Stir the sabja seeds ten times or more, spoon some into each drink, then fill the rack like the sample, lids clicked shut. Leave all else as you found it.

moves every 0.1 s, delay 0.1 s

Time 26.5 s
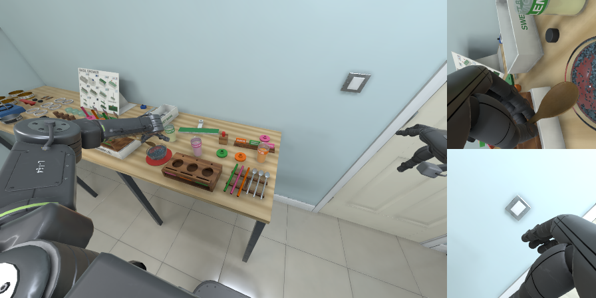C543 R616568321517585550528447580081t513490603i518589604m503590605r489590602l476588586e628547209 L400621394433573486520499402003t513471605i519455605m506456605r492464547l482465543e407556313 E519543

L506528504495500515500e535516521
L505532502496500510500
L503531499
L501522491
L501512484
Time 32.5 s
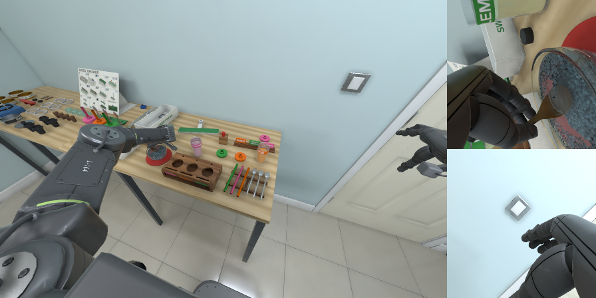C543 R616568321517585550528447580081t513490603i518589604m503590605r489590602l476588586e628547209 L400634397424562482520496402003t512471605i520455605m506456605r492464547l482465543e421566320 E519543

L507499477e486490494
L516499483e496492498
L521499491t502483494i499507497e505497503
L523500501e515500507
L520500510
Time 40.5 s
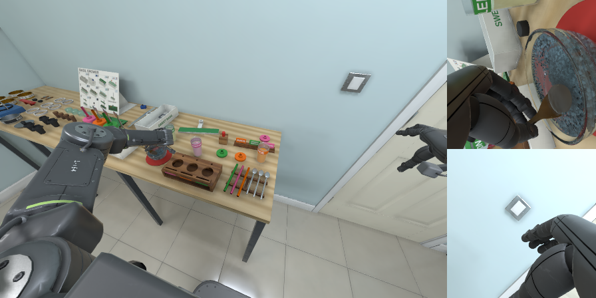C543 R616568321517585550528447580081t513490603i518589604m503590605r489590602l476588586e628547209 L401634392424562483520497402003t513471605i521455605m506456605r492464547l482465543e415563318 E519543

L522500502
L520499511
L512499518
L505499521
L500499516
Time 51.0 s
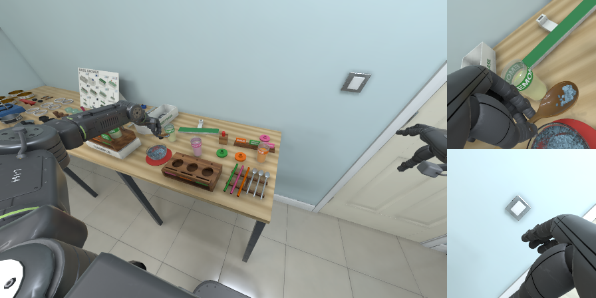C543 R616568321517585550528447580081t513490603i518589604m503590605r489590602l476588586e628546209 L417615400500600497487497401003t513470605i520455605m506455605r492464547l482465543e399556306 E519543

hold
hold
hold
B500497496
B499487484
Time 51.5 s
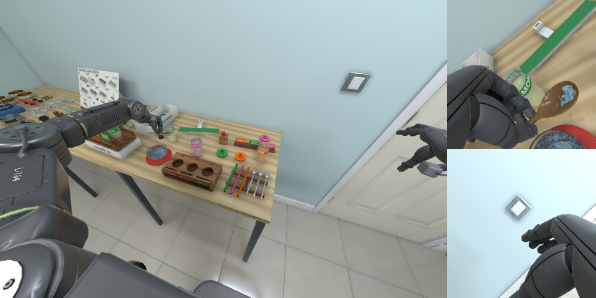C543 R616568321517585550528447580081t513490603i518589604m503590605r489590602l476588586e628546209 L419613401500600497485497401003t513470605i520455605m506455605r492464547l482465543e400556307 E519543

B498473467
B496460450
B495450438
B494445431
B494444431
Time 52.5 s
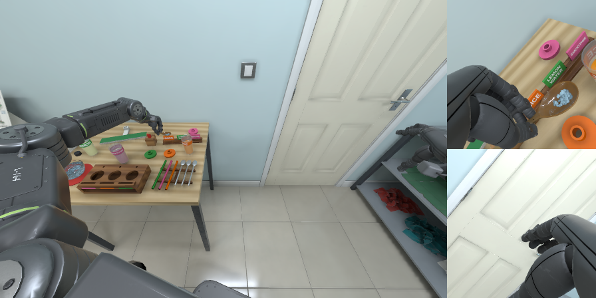C543 R615568322516585550528447580081t513490603i518589604m503590605r489590602l476588586e626546210 L418613401500600497485497401003t513470605i520455605m506455605r492464547l482465543e398556308 E519543

hold
hold
hold
hold
hold
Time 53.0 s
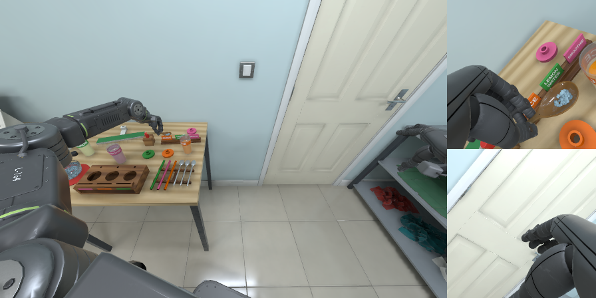C543 R616568321517585550528447580081t513490603i518589604m503590605r489590602l476588586e629546209 L419614401501600497485497401003t513470605i520455605m506455605r492464547l482465543e401556307 E519543

hold
hold
hold
L501500500
L511501503
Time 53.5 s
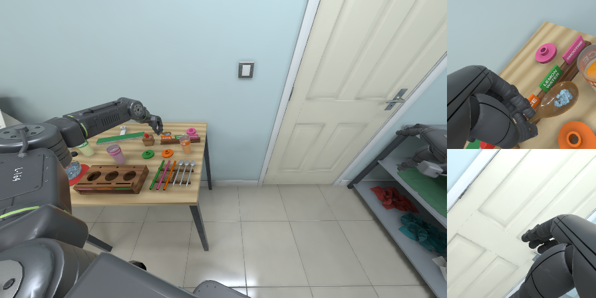C543 R616568321517585550528447580081t513490603i518589604m503590605r489590602l476588586e628546209 L419614401500600497485497401003t513470605i520455605m506455605r492464547l482465543e400556307 E519543

L522502508
L532505513
L537506515
L536506515
L532505512
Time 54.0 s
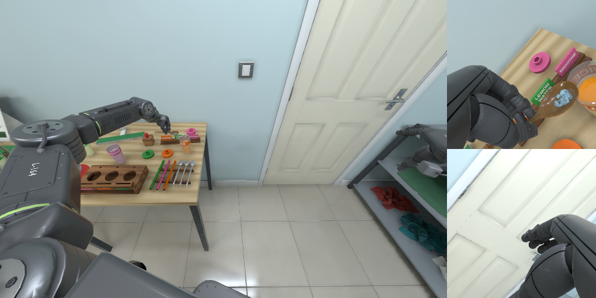C543 R616568321517585550528447580081t513490603i518589604m503590605r489590602l476588586e628546209 L428615405500600497485497401003t513470605i520455605m506455605r492464547l482465543e405556312 E519543

L521503508
hold
hold
hold
hold
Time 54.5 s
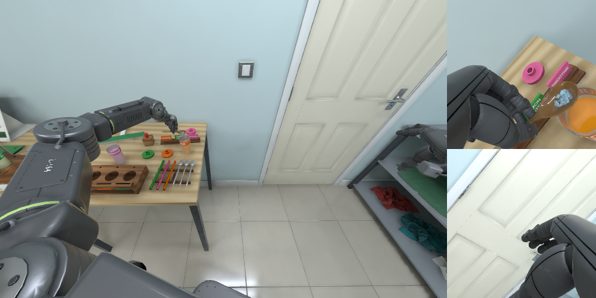C543 R616568321517585550528447580081t513490603i518589604m503590605r489590602l476588586e628547209 L435617408500600497485497401003t513470605i520455605m506455605r492464547l482465543e411557316 E519543

L501498498504500505500
L502497498507500509500
L503497498510501513500
L503498497511501516500
L504498497512502517500e500492499
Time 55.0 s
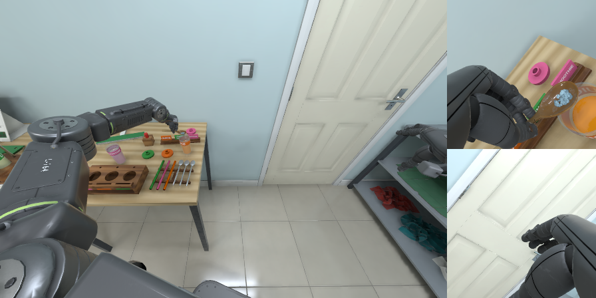C543 R616568321517585550528447580081t513490603i518589604m503590605r489590602l476588586e628546209 L435616408490599504485502401003t513470605i520455605m506455605r492464547l482465543e410556315 E519543

L505498496513502518500
L505497496513503519500
L505497496513504519500
L506497496513504519500
L506497497513505519500
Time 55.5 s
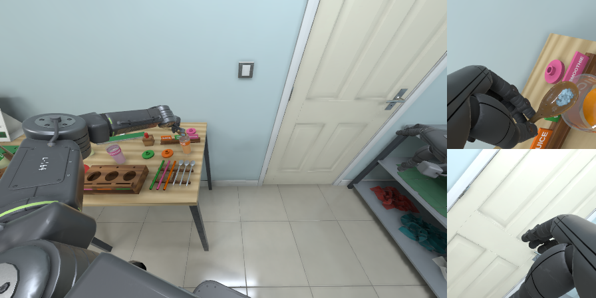C543 R616568321517585550528447580081t513490603i518589604m503590605r489590602l476588586e628546209 L436615408466592521479515403003t513470605i520455605m506455605r492464547l482465543e409554314 E519543

L506497496513505519500
L506497496512506519500
L507498496512507520500
L507498496511507520500
L507498496511507520500e507502505
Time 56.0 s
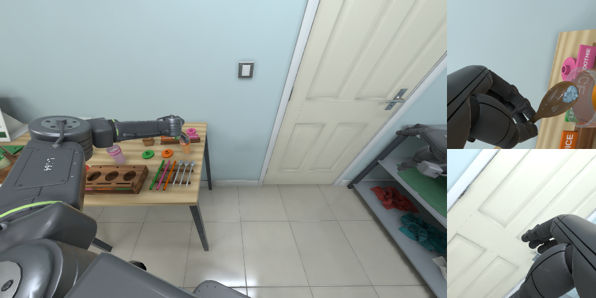C543 R616568321517585550528447580081t513490603i518589604m503590605r489590602l476588586e628546209 L438614407446575539466523409003t513470605i520455605m506455605r492464547l482465543e409556315 E519543

L507497496511507519500
L506498497510507517500
L505498497509506514500
L503499498506504510500
hold
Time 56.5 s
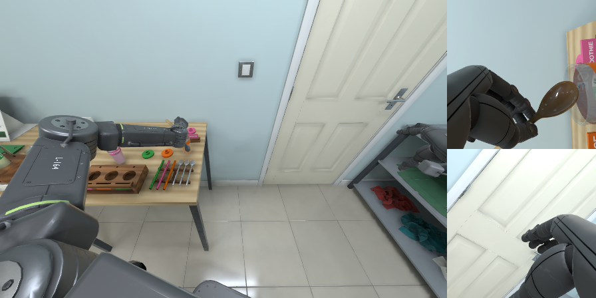C543 R616567321517585550528447580081t513490603i518589604m503590605r489590602l476588586e628546209 L441612407435554553452525416003t513470605i520455605m506455605r492464547l482465543e411557316 E519543

hold
hold
hold
hold
hold
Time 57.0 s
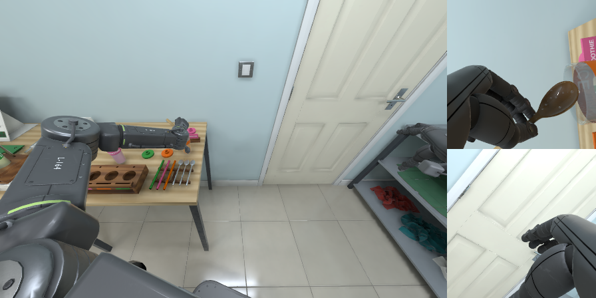C543 R616567321517585550528447580081t513490603i518589604m503590605r489590602l476588586e628546209 L441612407434551555450525417003t513470605i520455605m506455605r492464547l482465543e412557316 E519543

hold
hold
hold
hold
L499499499
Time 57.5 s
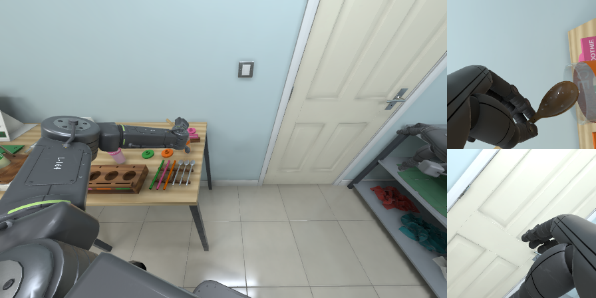C543 R616567321517585550528447580081t513490603i518589604m503590605r489590602l476588586e628546209 L441612407434551555450525417003t513470605i520455605m506455605r492464547l482465543e412557316 E519543

hold
hold
hold
hold
hold
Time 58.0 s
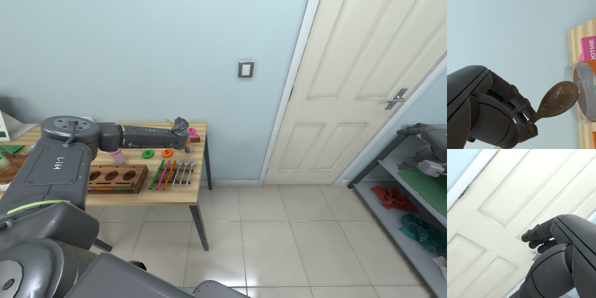C543 R616567321517585550528447580081t513490603i518589604m503590605r489590602l476588586e628546209 L441612407434551555450525417003t513470605i520455605m506455605r492464547l482465543e412557316 E519543

hold
hold
L498495500497498495500
L496491500494496490500
L494486501492494484500
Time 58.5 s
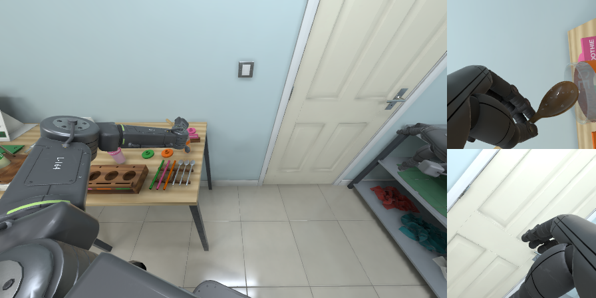C543 R616567321517585550528447580081t513490603i518589604m503590605r489590602l476588586e628546209 L440612407434553554452525416003t513470605i520455605m506455605r492464547l482465543e411557316 E519543

L495483501490494482500
L503481499486497485500
L513479495483501490500
L526480492482508498500e508479504
L533481489482512503500
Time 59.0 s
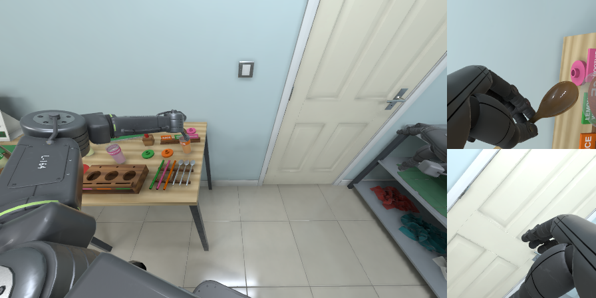C543 R616567321517585550528447580081t513490603i518589604m503590605r489590602l476588586e628546209 L442606407444573540460518410003t513470605i520455605m506455605r492464547l482465543e409553315 E519543

L533484489484513506500
L529487490487512506500
L519491493491508504500
L510495496
hold
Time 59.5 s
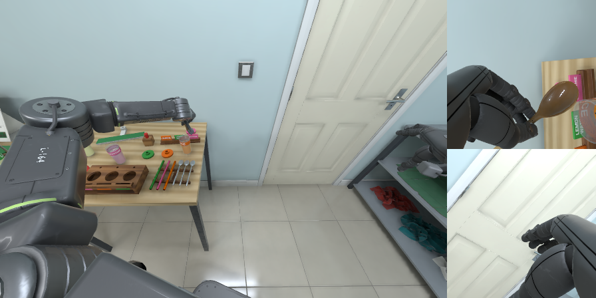C543 R616568321517585550528447580081t513490603i518589604m503590605r489590602l476588586e628547209 L453601403445576534446498416003t513470605i520455605m506455605r492464547l482465543e414546317 E519543

hold
hold
hold
B498505503
B496514508
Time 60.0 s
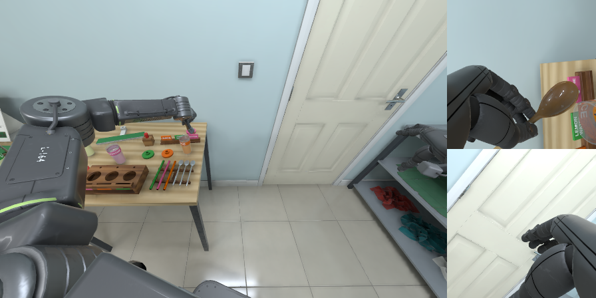C543 R616568321517585550528447580081t513490603i518589604m503590605r489590602l476588586e627547209 L453601403445576533446497416003t513470605i520455605m506455605r492464547l482465543e413546317 E519543

B492525515
B489536521
B486545527
B484552531
B481558535
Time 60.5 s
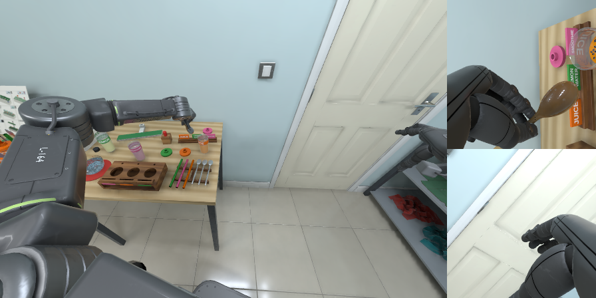C543 R615568321517585550527447580081t513490603i518589604m503590605r489590602l476588586e630546207 L452601403445576533446498416003t513470605i520455605m506455605r492464547l482465543e417546317 E519543

B479563538
B478566540
B478567541
B478566540
B479564539
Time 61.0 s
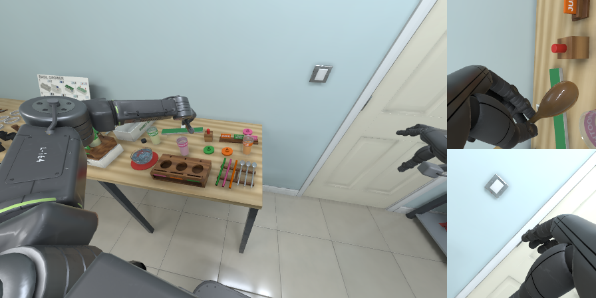C543 R616568321517585550528447580081t513490603i518589604m503590605r489590602l476588586e628547209 L453601403445577533446498416003t513470605i520455605m506455605r492464547l482465543e414546317 E519543

B481560537
B483555533
B485547528
B487539523
B490529518
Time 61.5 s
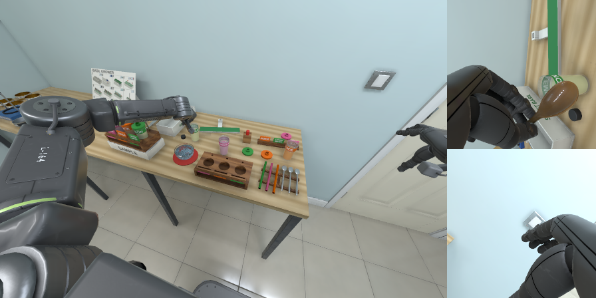C543 R616568321517585550527447580081t513490603i518589604m503590605r489590602l476588586e631546207 L454601403445577533446498416003t513470605i520455605m506455605r492464547l482465543e418546317 E519543

B494520512
hold
hold
hold
hold
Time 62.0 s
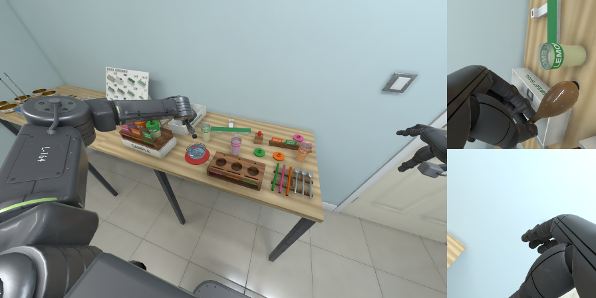C543 R616568321517585550528447580081t513490603i518589604m503590605r489590602l476588586e628547209 L454601403445577533446498416003t513470605i520455605m506455605r492464547l482465543e415546317 E519543

hold
hold
hold
hold
hold
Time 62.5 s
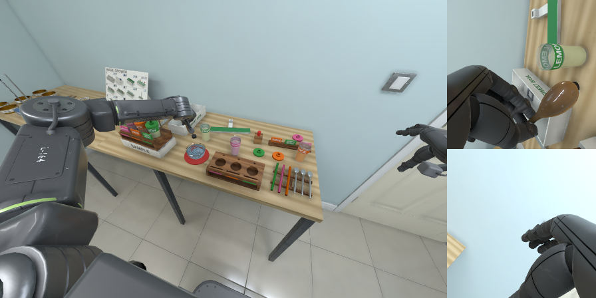C543 R616568321517585550528447580081t513490603i518589604m503590605r489590602l476588586e628547209 L453601403445576533446498416003t513470605i520455605m506455605r492464547l482465543e414546317 E519543

hold
hold
hold
L499511499
L499523499
